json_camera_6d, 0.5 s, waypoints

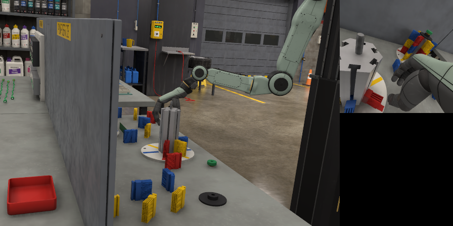R -17 41 1582, -10 99 8, -99 -11 12, 33, tips 19 30 148, 31 82 150, 9 82 150, -14 49 77. Base. Camera 510, 7 -97 -23
{"arm": {"position": [-0.017, 0.041, 1.582], "rotation": [-0.124, 0.067, -0.990, -0.987, -0.111, 0.116], "gripper": 0.033, "thumb": [0.019, 0.030, 0.148], "index": [0.031, 0.082, 0.150], "middle": [0.009, 0.082, 0.150], "ring": [-0.014, 0.049, 0.077]}, "base": [0.000, 0.000, 0.000]}

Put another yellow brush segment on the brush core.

{"arm": {"position": [-0.099, 0.014, 1.678], "rotation": [-0.169, 0.523, -0.835, -0.985, -0.104, 0.134], "gripper": 0.033, "thumb": [0.019, 0.030, 0.148], "index": [0.031, 0.082, 0.150], "middle": [0.009, 0.082, 0.150], "ring": [-0.014, 0.049, 0.079]}, "base": [0.000, 0.000, 0.000]}
